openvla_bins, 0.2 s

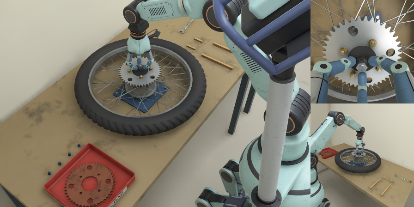R -62 -158 1364, 1 65 76, 12 75 -65, 28, tips 0 -22 146, 19 11 147, -19 11 146. Base. Camera 1083, -1 -66 -75

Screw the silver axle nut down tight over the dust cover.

128 128 128 128 128 128 42 128 131 129 124 126 128 130 127 129 128 128 128
